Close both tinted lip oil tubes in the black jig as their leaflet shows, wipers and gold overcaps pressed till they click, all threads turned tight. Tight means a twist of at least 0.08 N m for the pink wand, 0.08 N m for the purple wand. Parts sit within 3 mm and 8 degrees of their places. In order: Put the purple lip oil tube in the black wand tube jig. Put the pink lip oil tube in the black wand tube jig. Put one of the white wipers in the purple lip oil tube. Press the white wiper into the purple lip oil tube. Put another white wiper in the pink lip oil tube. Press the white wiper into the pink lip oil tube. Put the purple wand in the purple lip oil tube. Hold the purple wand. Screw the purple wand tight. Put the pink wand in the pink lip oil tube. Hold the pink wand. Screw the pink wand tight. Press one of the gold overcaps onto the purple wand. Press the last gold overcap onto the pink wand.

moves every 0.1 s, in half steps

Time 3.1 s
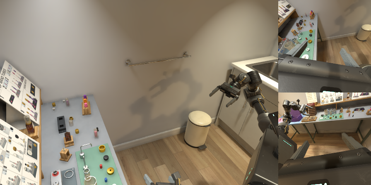C533 R622672496423537447442496581110e709696553 L525695382466542584591536519110e564708281

hold
R500498500 L500498500
R500492500e500492500 L500492500e500492500
R500486500e500484500 L500484500e500486500
R500478500e500476500 L500476500e500478500
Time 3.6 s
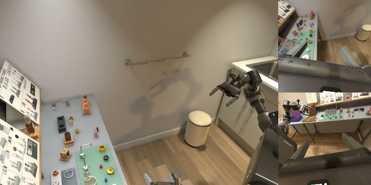C533 R622671496423537447442496581110e709694553 L525693382466542584591536519110e564706281

R500470500e500470500 L500470500e500472500
R500462500e500464500 L500464500e500462500
R501454498e498456499 L500454500e502454501
R501450498e496452499 L500450500e501448498
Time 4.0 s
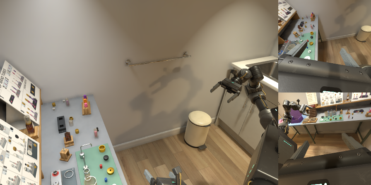C533 R622665496423537447442496581110e708687553 L525687382466542584591536519110e564698281

R502454501e497456500 L501454498e501454498
R500452500e497454500 L500454500e501452498
R500454500e500456500 L500456500e500456500
R500460500e500460500 L500458500e500458500
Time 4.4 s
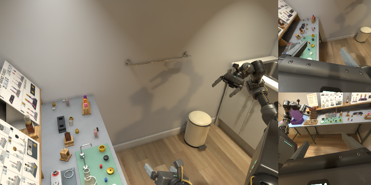C533 R622654495423537447442496581110e708678553 L525677382466542584591536519110e565689281

R500458500e500458500 L500456500e500458500
R500456500e500456500 L500456500e500458500
R500458500e500458500 L500458500e500460500
R500462500e502462501 L500462500e500462500
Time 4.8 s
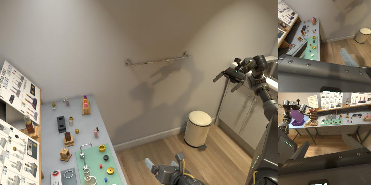C533 R622646495423537447442496581110e708669553 L525669382466542584591536519110e565680281

R500454500e500454500 L500454500e500454500
R500452500e503452500 L500452500e500454500
R502458501e500458500 L503458500e500460500
R502458501e500460500 L502460501e500460500
